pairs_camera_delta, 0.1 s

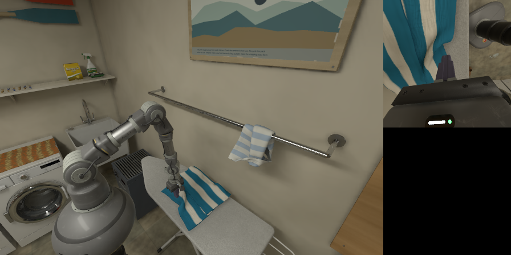R -93 415 1052, 4 89 46, -73 34 -60, 0. Camera 1831, -3 -89 -46

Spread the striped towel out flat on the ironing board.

position x=-34 y=-27 z=+55 rotation rx=+0.2 ry=-0.1 rz=+0.0
